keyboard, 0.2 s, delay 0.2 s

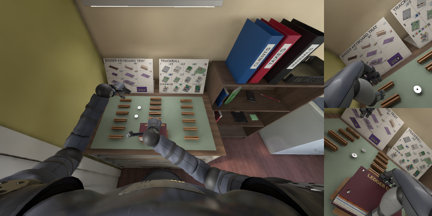R -59 625 280, -1 100 7, 1 -7 100, 88, tips 15 -6 124, 21 96 125, 4 96 125, -13 96 121, -28 93 108. L -254 542 497, 0 98 17, -1 17 -98, 20, tips 15 -29 124, 21 -64 125, 4 -64 125, -13 -65 122, -27 -67 109. Base. Head 0 54. Camera 716, 0 81 58, 100 0 0

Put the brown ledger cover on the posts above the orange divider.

R> f1 x14 L> x1
